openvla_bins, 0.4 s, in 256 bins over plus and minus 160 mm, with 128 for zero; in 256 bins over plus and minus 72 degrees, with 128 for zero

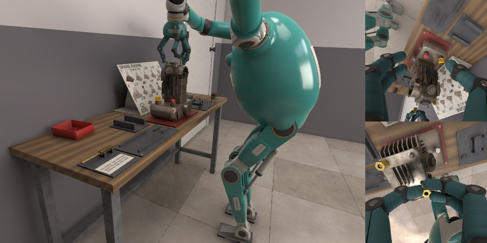R -11 -331 1153, -3 94 34, 63 -24 74, 4, tips 0 -13 130, 12 4 128, -12 12 131. L -34 -253 897, -4 82 56, -100 -4 -2, 63, tips 0 41 145, 12 -39 147, -12 -39 147. Base. Camera 1063, 4 -94 -33

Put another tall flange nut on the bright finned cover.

127 130 126 128 128 128 0 128 128 128 128 128 128 128 127 127 128 128 128 128 128 128 128 128 128 128 128 128 128 128 128 128 128 128 128
